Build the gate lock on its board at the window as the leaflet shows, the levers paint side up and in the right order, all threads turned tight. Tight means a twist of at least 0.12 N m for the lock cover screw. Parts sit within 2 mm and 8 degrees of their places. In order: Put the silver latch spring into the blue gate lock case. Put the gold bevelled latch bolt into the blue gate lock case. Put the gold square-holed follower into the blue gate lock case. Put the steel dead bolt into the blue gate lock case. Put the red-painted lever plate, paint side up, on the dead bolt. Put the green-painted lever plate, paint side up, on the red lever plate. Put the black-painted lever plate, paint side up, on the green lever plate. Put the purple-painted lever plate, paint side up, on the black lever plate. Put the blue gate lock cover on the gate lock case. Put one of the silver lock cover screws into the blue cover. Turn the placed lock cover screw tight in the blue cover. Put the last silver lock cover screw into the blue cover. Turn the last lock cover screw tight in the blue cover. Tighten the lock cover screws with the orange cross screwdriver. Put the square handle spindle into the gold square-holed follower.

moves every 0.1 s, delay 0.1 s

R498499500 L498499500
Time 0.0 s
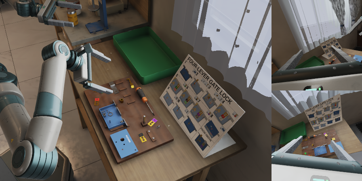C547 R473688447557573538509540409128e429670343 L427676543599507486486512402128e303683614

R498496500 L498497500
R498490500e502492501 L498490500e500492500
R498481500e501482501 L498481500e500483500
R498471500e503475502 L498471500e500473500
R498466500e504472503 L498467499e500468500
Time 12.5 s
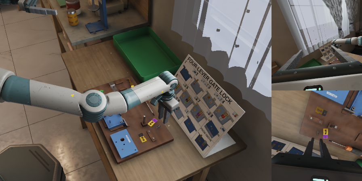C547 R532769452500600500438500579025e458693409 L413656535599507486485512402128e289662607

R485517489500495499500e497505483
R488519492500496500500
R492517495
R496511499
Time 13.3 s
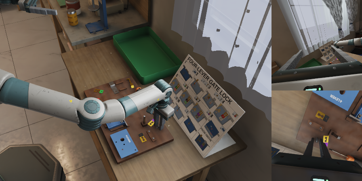C547 R527777449500600500434500575025e456695404 L413656535599507486486512402128e289662607

hold
hold
R499499500500500499476
hold
hold
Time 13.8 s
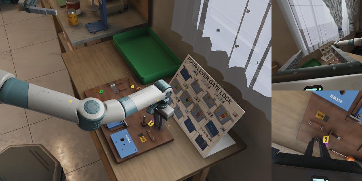C547 R527777448500600500434500575008e456695403 L413656535599507486485512402128e289662607

R498498500500500500500
R495494503
R491486509
R481480520500501500500
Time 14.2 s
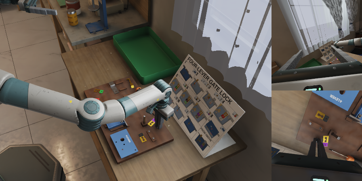C547 R527776449500600500434501575008e456695403 L413656535599507486485512402128e289662607

R469479534500503500500
R458482546500505500500
R451487553500507501500
R446491552500508501500
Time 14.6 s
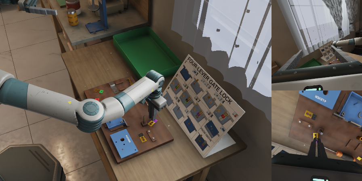C547 R518771460501600499436501577008e456694401 L413655535599507486485512402128e289662607

R441494548501509501500
R435495538501509501500e499505500
R429494527501509501500
R425494513500509501500
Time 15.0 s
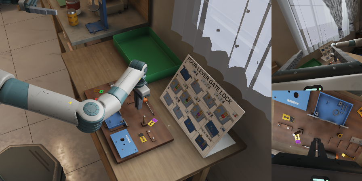C547 R499769475501600499444501583008e456696402 L413656535599507486485512402128e290662607

R423495501500509502500
R423497491500508502500
R424499486500507502500
R432503485500506501500
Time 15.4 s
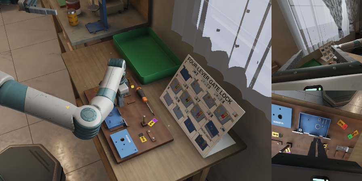C547 R475768476501600500453501588008e454696395 L413655535599507486485512402128e290662607

R445509487
R462512491500503502500
R479510494
hold
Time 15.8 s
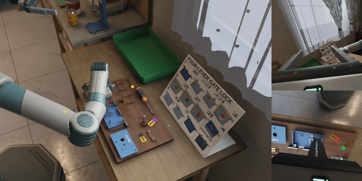C547 R458771472500600500457500590008e451697388 L413655535599507486485512402128e290662607

R496502499500500500500
hold
hold
hold
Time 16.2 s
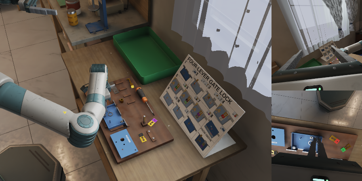C547 R457772472500600500457500590008e451697387 L413656535599507486485512402128e290662607

hold
R499501499
R499504499
R498506499
R498507500
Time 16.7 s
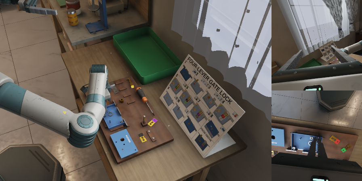C547 R457773471500600500457500590008e451697387 L413656535599507486485512402128e290662607

R498506500
R498505500
R498503499
hold
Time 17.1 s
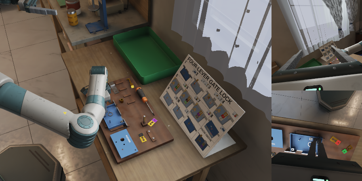C547 R457776471500600500457500590008e451698387 L413656535599507486485512402128e290662607

R497500499
R497500499
hold
R498500499
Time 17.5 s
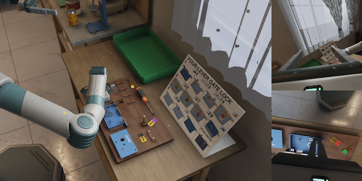C547 R457776471500600500457500590008e451698387 L413656535599507486486512402128e290662607

hold
hold
R498500499500500500510
R498500499500500500505
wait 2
R499492502
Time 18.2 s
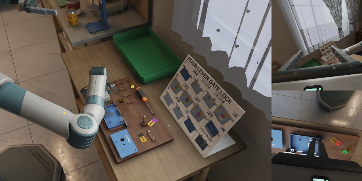C547 R457776471500600500457500590013e451698387 L413656535599507486485512402128e290662607

R501477505500499500500
R508469518500492500500e508494519
R519472538500481500500e512500540
R528483556500469500500e514506560
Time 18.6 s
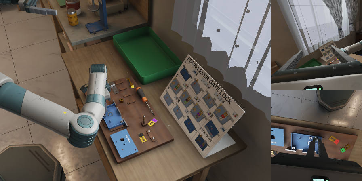C547 R457771473500600500455500590013e451697388 L413656535599507486485512402128e290662607

R533492566500459500500
R534496568500453499500
R533498566500449499500
R533499565500447498500
